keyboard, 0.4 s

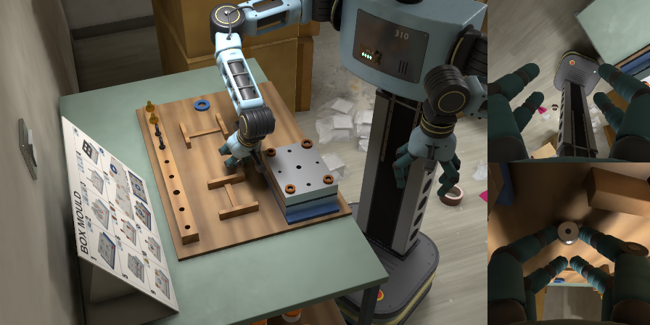R -54 998 1095, -26 87 43, -86 0 -51, 19, tips 19 -18 130, 19 17 130, -19 9 127, -19 -9 127. L 330 791 783, 0 100 1, -94 0 34, 61, tips 19 39 131, 19 -39 131, -19 -38 131, -19 38 131. Base. Camera 1037, -2 68 73, 100 4 0

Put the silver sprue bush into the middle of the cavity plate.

R> r12 x15
